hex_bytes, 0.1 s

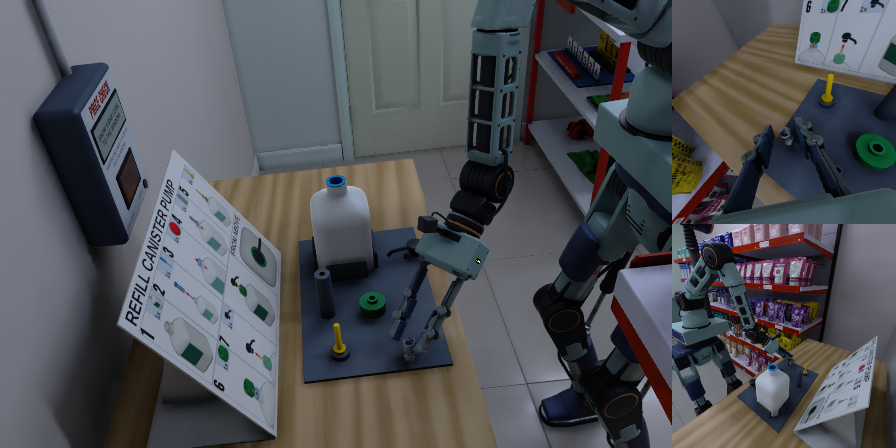R 48 746 681, -51 64 -57, -74 0 67, 37. Camera 804, -6 60 80, 100 10 0

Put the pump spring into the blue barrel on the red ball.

8027FD804800800800E17
